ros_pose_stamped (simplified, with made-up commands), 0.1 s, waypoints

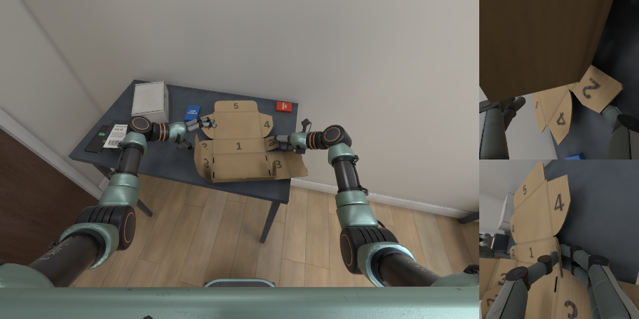R 642 -140 821, 44 67 -59, 15 -71 -69, 0, tips 0 -7 144, 12 6 146, -12 7 146. L 654 127 847, 33 -82 -47, -18 44 -88, 105, tips 0 62 146, 12 -60 147, -12 -61 147. Base. Head 0 55. Camera 127 0 1444, 57 0 -82, 0 -100 0
right_pose: {position: {x: 0.6419, y: -0.1397, z: 0.8207}, orientation: {x: -0.892, y: 0.019, z: -0.241, w: 0.382}}
right_gripper: {position: 0.0000}
right_thumb: {thumb_x: 0.0000, thumb_y: -0.0070, thumb_z: 0.1444}
right_index: {index_x: 0.0115, index_y: 0.0062, index_z: 0.1463}
right_middle: {middle_x: -0.0115, middle_y: 0.0070, middle_z: 0.1459}
left_pose: {position: {x: 0.6539, y: 0.1272, z: 0.8474}, orientation: {x: -0.164, y: 0.843, z: -0.503, w: 0.098}}
left_gripper: {position: 0.1051}
left_thumb: {thumb_x: 0.0000, thumb_y: 0.0619, thumb_z: 0.1459}
left_index: {index_x: 0.0115, index_y: -0.0599, index_z: 0.1471}
left_middle: {middle_x: -0.0115, middle_y: -0.0607, middle_z: 0.1465}
base: {forward: 0.0000, left: 0.0000, turn_left: 0.000}
head: {pan: -0.001, tilt: 0.960}

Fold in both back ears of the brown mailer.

right_pose: {position: {x: 0.6424, y: -0.1395, z: 0.8202}, orientation: {x: -0.895, y: 0.024, z: -0.229, w: 0.382}}
right_thumb: {thumb_x: 0.0000, thumb_y: 0.0197, thumb_z: 0.1272}
right_index: {index_x: 0.0115, index_y: -0.0163, index_z: 0.1343}
right_middle: {middle_x: -0.0115, middle_y: -0.0140, middle_z: 0.1345}
left_pose: {position: {x: 0.6539, y: 0.1275, z: 0.8472}, orientation: {x: -0.164, y: 0.842, z: -0.504, w: 0.098}}
left_gripper: {position: 0.1043}
left_thumb: {thumb_x: 0.0000, thumb_y: 0.0615, thumb_z: 0.1456}
left_index: {index_x: 0.0115, index_y: -0.0603, index_z: 0.1471}
left_middle: {middle_x: -0.0115, middle_y: -0.0604, middle_z: 0.1472}
base: {forward: 0.0004, left: 0.0001, turn_left: 0.000}
head: {pan: 0.011, tilt: 0.961}
